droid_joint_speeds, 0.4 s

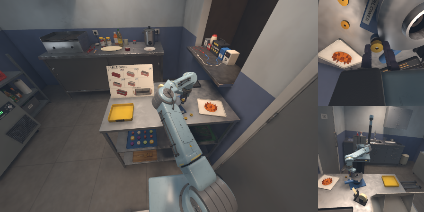R joints -22 72 -73 73 39 95 138, 682 -96 986, 1 0 -100, 54 84 0, 25. Torso joints 592. Base. Head -6 44. Camera 21 176 1583, 71 -7 -70, -10 -100 0

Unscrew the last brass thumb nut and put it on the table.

[0.10, -0.13, 0.28, -0.08, -0.16, -0.19, -0.93, 0.76, 0.000, 0.000, 0.000, 0.000, 0.00, 0.00]
